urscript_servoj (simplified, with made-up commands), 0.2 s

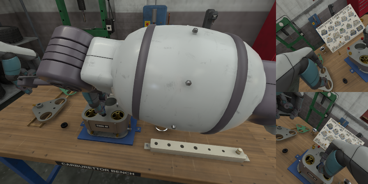R joints 131 34 -84 121 60 -86 77, 686 32 986, 6 0 -100, 98 17 6, 1, tips 22 43 153, 24 74 155, 9 55 79. L joints 128 65 -72 120 72 -85 52, 702 279 1044, 0 1 -100, -100 3 0, 23, tips 21 -28 154, 23 -88 155, 8 -54 93. Torso joints 301. Camera 385 -147 1284, 80 14 -59, 16 -99 -1
right: servoj([2.2938, 0.5875, -1.4741, 2.1061, 1.0442, -1.5049, 1.3438])
right: rq_move(252)
right: set_thumb([0.022, 0.043, 0.153])
right: set_index([0.024, 0.074, 0.155])
right: set_middle([0.009, 0.055, 0.079])
left: servoj([2.2373, 1.1396, -1.2623, 2.0895, 1.2524, -1.4797, 0.9000])
left: rq_move(206)
left: set_thumb([0.021, -0.028, 0.154])
left: set_index([0.023, -0.088, 0.155])
left: set_middle([0.008, -0.054, 0.093])
set_torso([0.301])

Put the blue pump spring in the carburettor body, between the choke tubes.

right: servoj([2.2867, 0.5914, -1.4753, 2.1114, 1.0316, -1.4980, 1.3496])
right: rq_move(255)
right: set_thumb([0.022, 0.051, 0.151])
right: set_index([0.025, 0.066, 0.152])
left: rq_move(205)
left: set_index([0.022, -0.088, 0.155])
